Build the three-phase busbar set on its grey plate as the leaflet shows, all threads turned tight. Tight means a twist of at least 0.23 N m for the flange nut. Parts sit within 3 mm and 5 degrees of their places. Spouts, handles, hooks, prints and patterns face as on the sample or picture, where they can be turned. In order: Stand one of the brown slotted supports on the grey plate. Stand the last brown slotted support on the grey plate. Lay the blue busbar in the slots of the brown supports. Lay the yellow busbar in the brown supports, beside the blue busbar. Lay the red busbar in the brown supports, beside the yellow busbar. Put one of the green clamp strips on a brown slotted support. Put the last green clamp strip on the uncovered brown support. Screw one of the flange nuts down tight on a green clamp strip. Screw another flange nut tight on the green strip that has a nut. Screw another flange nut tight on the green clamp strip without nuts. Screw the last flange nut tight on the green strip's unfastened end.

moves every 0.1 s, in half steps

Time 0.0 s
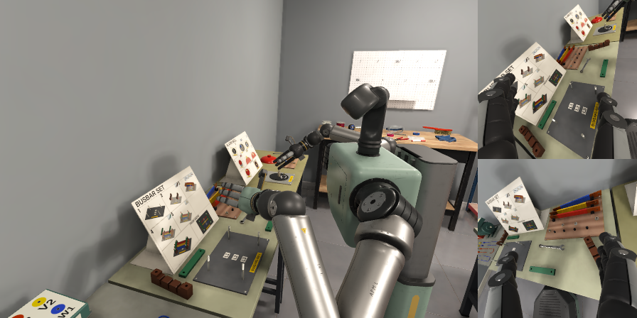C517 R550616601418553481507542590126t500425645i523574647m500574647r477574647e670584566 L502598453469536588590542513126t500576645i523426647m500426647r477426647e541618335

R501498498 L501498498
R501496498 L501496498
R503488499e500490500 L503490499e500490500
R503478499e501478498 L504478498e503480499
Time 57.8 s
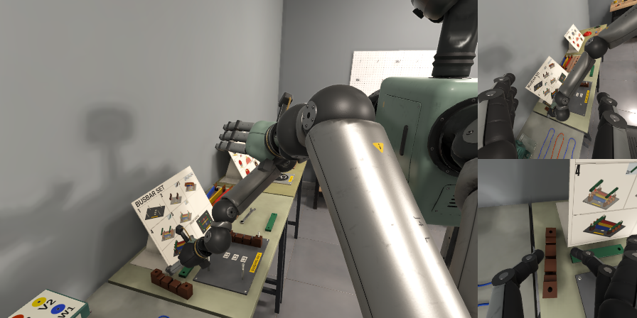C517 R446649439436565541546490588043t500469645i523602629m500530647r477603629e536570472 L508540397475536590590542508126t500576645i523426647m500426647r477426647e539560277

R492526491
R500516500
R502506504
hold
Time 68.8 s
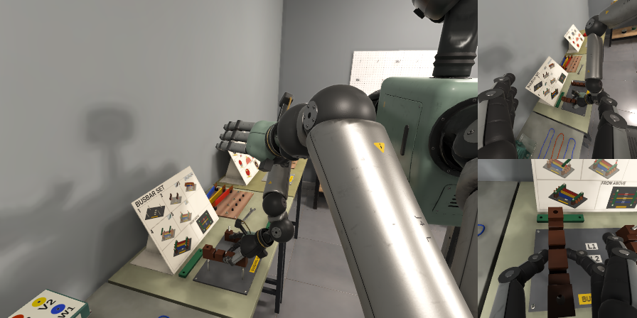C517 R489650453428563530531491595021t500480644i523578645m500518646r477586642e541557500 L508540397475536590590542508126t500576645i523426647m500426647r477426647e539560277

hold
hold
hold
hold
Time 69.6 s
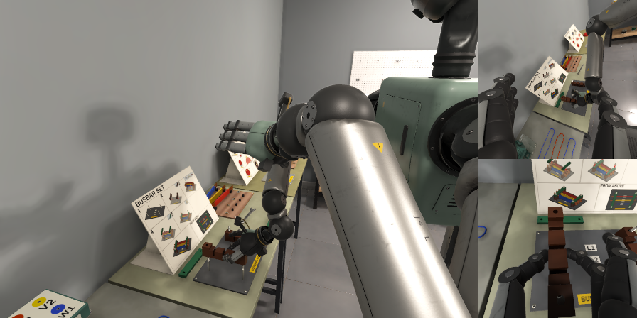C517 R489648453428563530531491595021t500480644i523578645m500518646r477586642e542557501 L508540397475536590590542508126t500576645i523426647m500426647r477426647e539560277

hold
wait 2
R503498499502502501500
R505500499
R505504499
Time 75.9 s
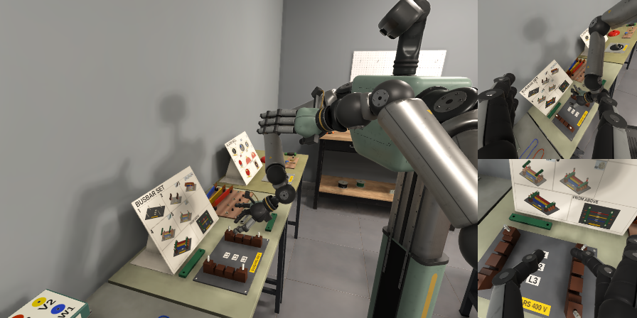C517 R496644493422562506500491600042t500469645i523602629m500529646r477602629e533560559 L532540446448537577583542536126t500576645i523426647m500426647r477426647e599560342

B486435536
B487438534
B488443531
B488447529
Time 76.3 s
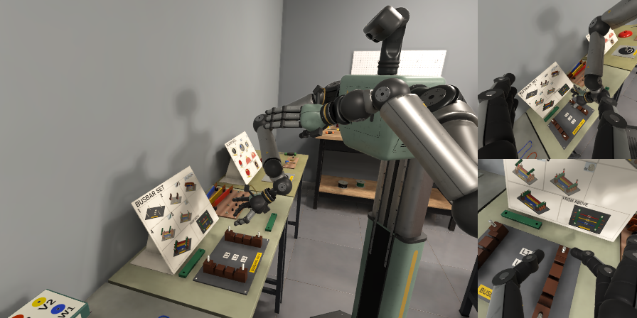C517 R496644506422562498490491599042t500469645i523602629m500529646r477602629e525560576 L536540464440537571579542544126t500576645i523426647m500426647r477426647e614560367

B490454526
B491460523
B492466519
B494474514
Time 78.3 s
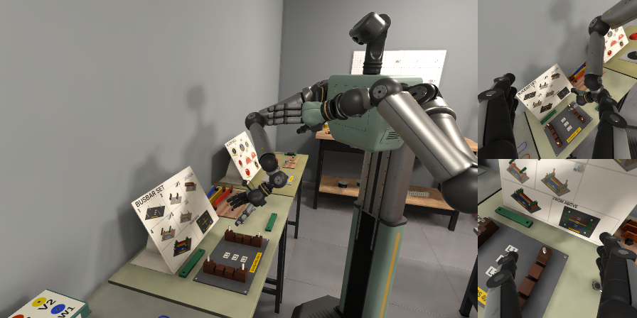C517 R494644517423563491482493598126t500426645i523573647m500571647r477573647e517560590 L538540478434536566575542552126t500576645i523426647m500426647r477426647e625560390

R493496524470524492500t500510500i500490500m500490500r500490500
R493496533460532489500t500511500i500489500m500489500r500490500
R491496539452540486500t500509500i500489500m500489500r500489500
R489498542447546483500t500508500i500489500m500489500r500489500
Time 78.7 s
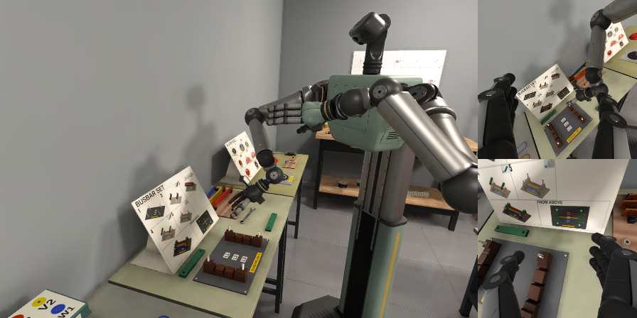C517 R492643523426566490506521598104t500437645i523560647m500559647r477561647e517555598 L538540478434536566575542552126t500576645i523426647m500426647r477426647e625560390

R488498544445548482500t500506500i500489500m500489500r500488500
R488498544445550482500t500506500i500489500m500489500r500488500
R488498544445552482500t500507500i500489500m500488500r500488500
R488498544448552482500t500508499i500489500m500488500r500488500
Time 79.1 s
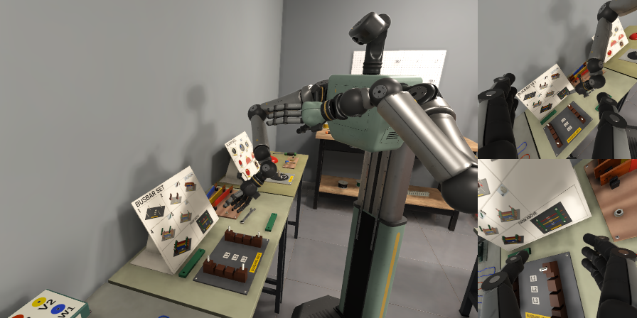C517 R489644533431572488544554572084t500444646i523548647m500546647r477547647e522553614 L538540479434536566575542552126t500576645i523426647m500426647r477426647e625560390

R488498544448552482500t500509499i500489500m500488500r500488500
R490498545451552481500t500509500i500488500m500488500r500488500
R488498544451554481500t500510500i500488500m500488500r500488500
R488498544454556480500t500510500i500488500m500488500r500488500
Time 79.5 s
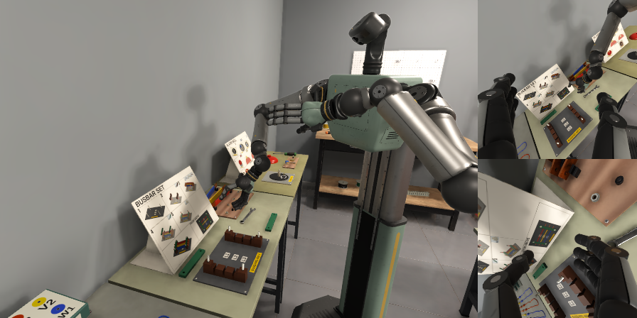C517 R486643542437577486573564525062t500453645i523534647m500532647r477533647e530554627 L538540479434537566575542552126t500576645i523426647m500426647r477426647e625560390

R488498544454556480500t500510500i500488500m500488500r500488500
R487498543454558480500t500510500i500488500m500488500r500488500
R487498543456558480500t500511500i500493500m500494500r500495500
R486498545457558478500t500512500i500494500m500495500r500494500e516482525
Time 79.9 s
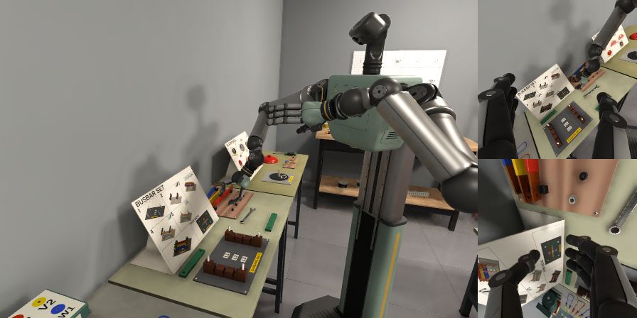C517 R483643552443581484581551471038t500464645i523522647m500519647r477520647e537552635 L538540479434537566575542552126t500576645i523426647m500426647r477426647e625560390

R486498545457560478500t500512500i500495500
R483496546459562479500t500513500
R483498546462562478500t500502499i500498499m500498499
R481496545462560478500t500510497i500494498m500494498r500494498
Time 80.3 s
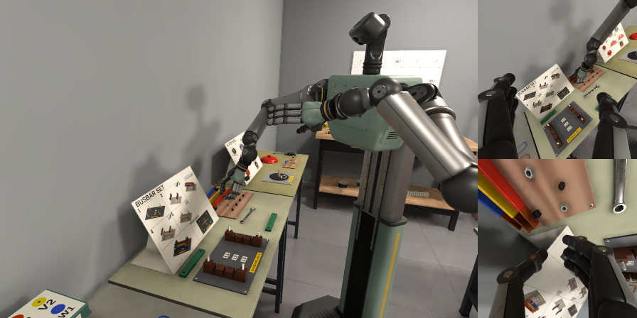C517 R479643561450585482563522425024t500476645i523517647m500517647r477517647e540548640 L538540479434537566575542552126t500576645i523426647m500426647r477426647e625560390

R479498545463562476500t500503500i500500499m500500499r500499500
R479498545466564476500t500504500i500501500m500501500r500501500
R478498547466564476500i500502501m500502501r500502501
R478498547467564477500t500509497i500496499m500496499r500496498
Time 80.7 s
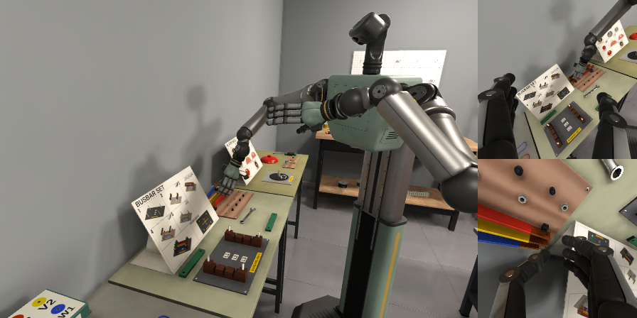C517 R475643571457588480523490403019t500479645i523516646m500516646r477516647e543546643 L538540479434537566575542552126t500576645i523426647m500426647r477426647e625560390

R475496548467566477500t500501500i500501500m500501500r500501500
R476496546470566476500t500504499i500498499m500499499r500499499
R475498548471566474500t500498502i500502501m500503501r500503501
R475498548471566474500e493494496
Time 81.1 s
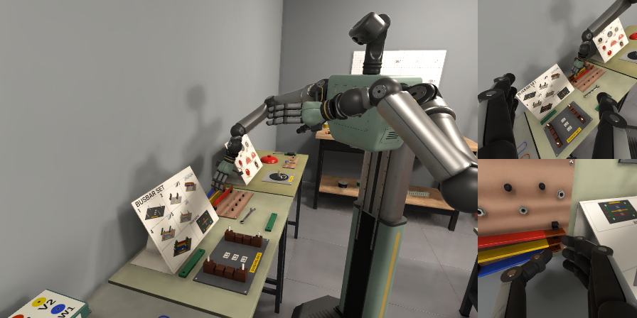C517 R469643582464591478471467410015t500483644i523515646m500515646r477515646e544545644 L538540479434537566575542552126t500576645i523426647m500426647r477426647e625560390

R476498546475566476500i500502501
R473496547476568474500t500499500
R476498546477568473500
R476498546478568474500
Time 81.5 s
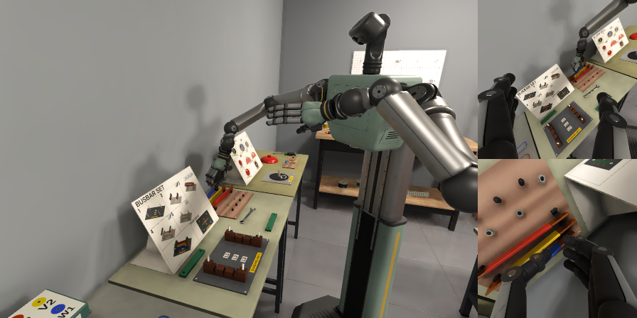C517 R463643592471593476427463443018t500481645i523517647m500517646r477517646e542544643 L538540479434537566575542552126t500576645i523426647m500426647r477426647e625560390

R477502549479568472500
R475504548481568473500
R476506542484564475500
R481508537485558478500
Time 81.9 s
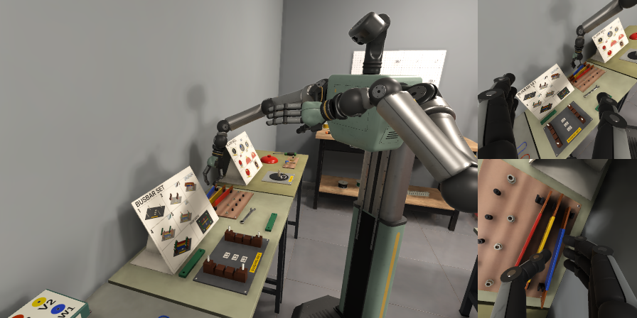C517 R457644602479594475403476491018t500481645i523517647m500517646r477517646e539548639 L538540479434537565575542552126t500576645i523426647m500426647r477426647e625560390

R485514530489546482500
R489520524494534487500
R495520513496520491500
R499516506498510496500
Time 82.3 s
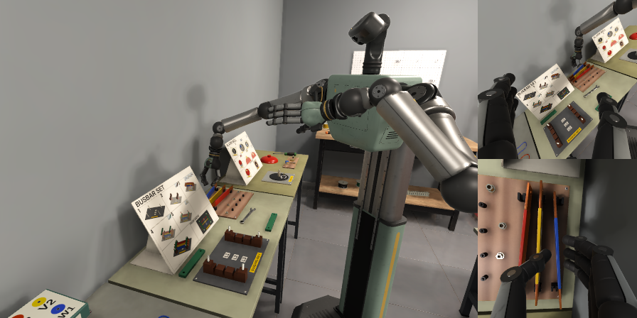C517 R454649607483595474403487519018t500481645i523517647m500517646r477517646e535551634 L538540479434537565575542552126t500576645i523426647m500426647r477426647e625560390

R502510501
R504502500502500501500
hold
hold
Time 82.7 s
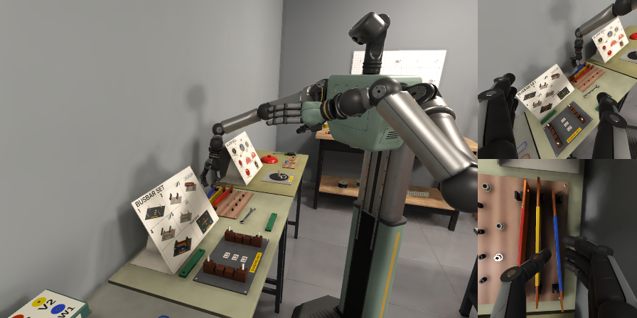C517 R454650608482595474403488520018t500481645i523517647m500517646r477517646e535552633 L538540479434537566575542552126t500576645i523426647m500426647r477426647e625560390

hold
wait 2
R502498497
R503498495
hold
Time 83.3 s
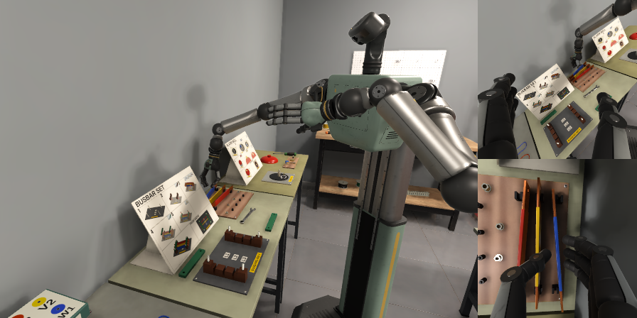C517 R454650607482595474403488520018t500481645i523517647m500517646r477517646e535552633 L538540479434537566575542552126t500576645i523426647m500426647r477426647e625560390

hold
R503498499
R498512499
R495530497
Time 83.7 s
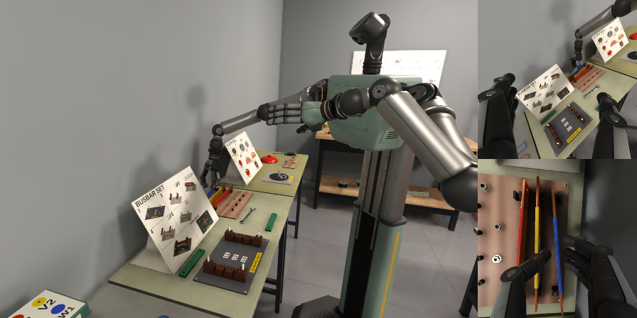C517 R453653607483595474403488520018t500481645i523517647m500517646r477517646e534553632 L538540479434537566575542552126t500576645i523426647m500426647r477426647e625560390

R495542497500498500500
R497546498
R500538500
R503530499
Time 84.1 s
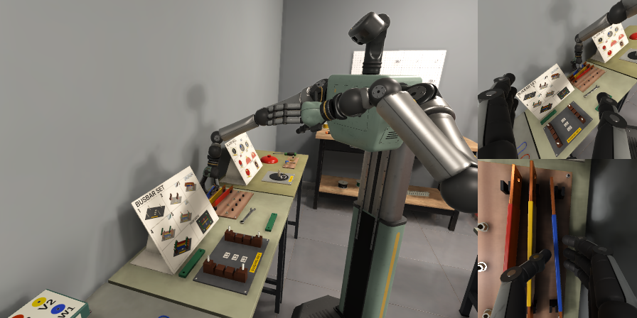C517 R452662607483595473403488520018t500481645i523517647m500517646r477517646e531558625 L537540479434537566575542552126t500576645i523426647m500426647r477426647e625560390

R504518500
R504510500
hold
hold
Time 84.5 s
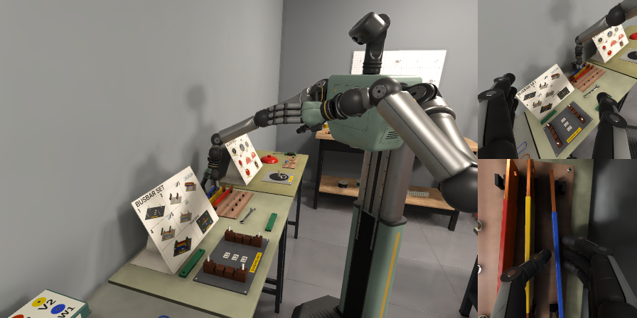C517 R452665607483595474403488520018t500481645i523517647m500517646r477517646e530560622 L538540479434537566575542552126t500576645i523426647m500426647r477426647e625560390

hold
Rt500503500i500496500m500497500r500497500
Rt500504500i500495500m500495500r500495500
Rt500504500i500495500
Rt500504500i500495500m500495500r500495500
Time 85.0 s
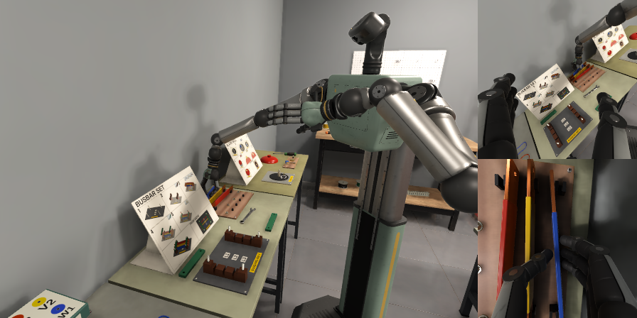C517 R452665607483595474403488520011t500484645i523513647m500513647r477513647e530560622 L538540479434537566575542552126t500576645i523426647m500426647r477426647e625560390

Rt500504500i500495500m500495500r500495500
Rt500504500i500495500m500495500r500495500
Rt500504500i500499499m500495500r500495500
Rt500499500i500500499m500499500r500495500
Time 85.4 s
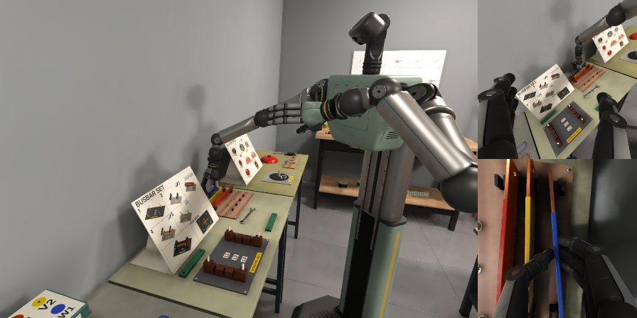C517 R452665607483595474403488520005t500487645i523510647m500509647r477509647e530560622 L538540479434537566575542552126t500576645i523426647m500426647r477426647e625560390

Rt500504498i500496498m500498499r500498499
Rt500512494i500491497m500494497r500494497
Rt500520490i500488496m500490495r500491495
Rt500521490m500489495r500490495
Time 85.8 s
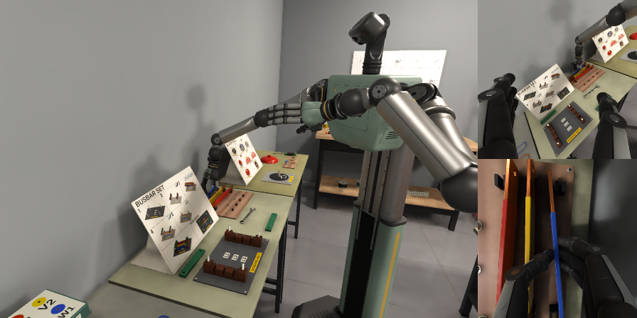C517 R452665607483595474403488520002t500488644i523509646m500508646r477508646e530560622 L538540479434537566575542552126t500576645i523426647m500426647r477426647e625560390

Rt500520490
hold
Ri500489495
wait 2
R503480499
R504462498
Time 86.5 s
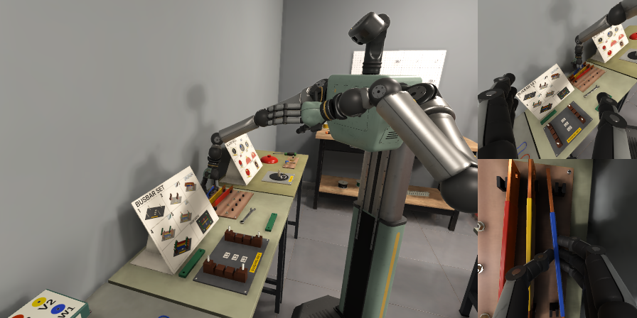C517 R452663607483595473403488520002t500488644i523508646m500508646r477508647e531560623 L537540479434537566575542552126t500576645i523426647m500426647r477426647e625560390

R503438499e510466536
R507420500e512456544
R518412497e520456549
R533418496e531462550
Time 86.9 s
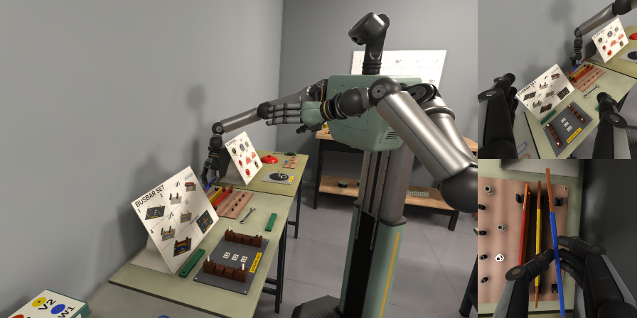C517 R454647607482595474403487519002t500488644i523508646m500508646r477508647e535551633 L537540479434537566575542551126t500576645i523426647m500426647r477426647e625560390

R548438493e536462550
R562460489
R567480476
R565490459
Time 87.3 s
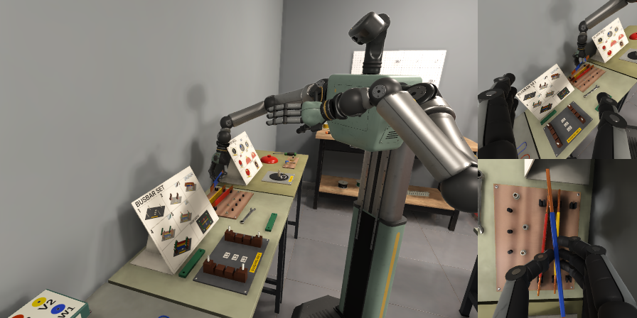C517 R467640603482595474403487519002t500488644i523508646m500508646r477508647e544544644 L538540479434537566575542551126t500576645i523426647m500426647r477426647e625560390

R559496433498502499500
R551496412
R544496399500502500500
R538496395500502500500
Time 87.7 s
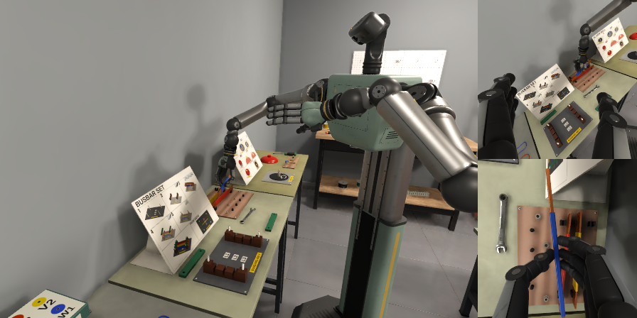C517 R477640584482595474403487521002t500488644i523508646m500508646r477508647e546544646 L537540479434537566575542552126t500576645i523426647m500426647r477426647e625560390

R535496391501504498500
R529496394
R525496392500502500500e463532456
R526496390500502500500
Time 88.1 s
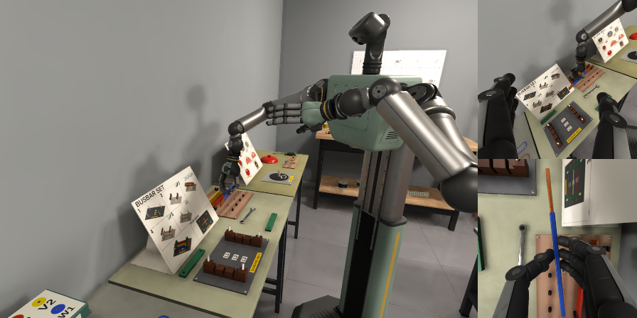C517 R483640561482595474404488524002t500488644i523508646m500508646r477508647e540551638 L537540479434537565575542552126t500576645i523426647m500426647r477426647e625560390

R525496392500504500500
R526496390
R523496391502502501500
R525496392502502501500t500519491i500490496m500490496r500489495
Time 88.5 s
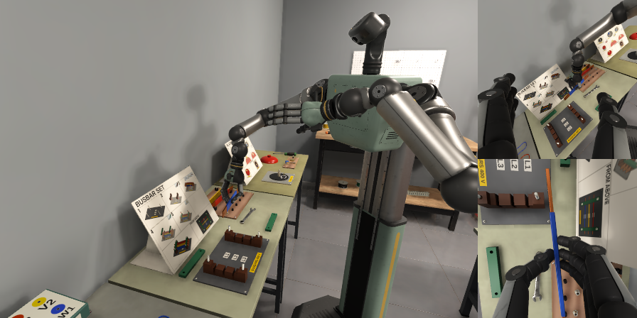C517 R487640537481595475404488526002t500488644i523508646m500508646r477508647e532560625 L538540479434537566575542552126t500576645i523426647m500426647r477426647e625560390

R524496394500504500500
R524496394500504500500
R526498395e469522406
R524496394502502501500e472518403
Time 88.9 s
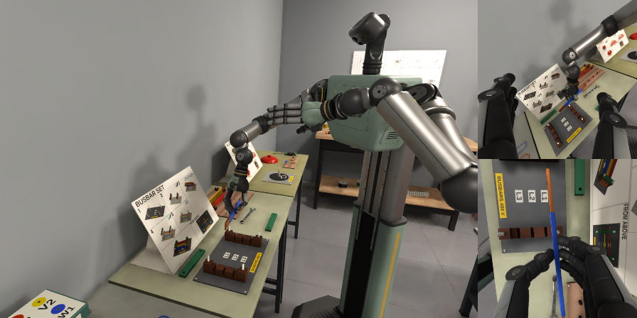C517 R492640514481595475405488528002t500488644i523508646m500508646r477508647e525567606 L538540479434537565575542552126t500576645i523426647m500426647r477426647e625560390

R524496394502504501500e479518396
R526498395500504500500e495530396
R527502393e507538391
R525506397500502500500e512532394
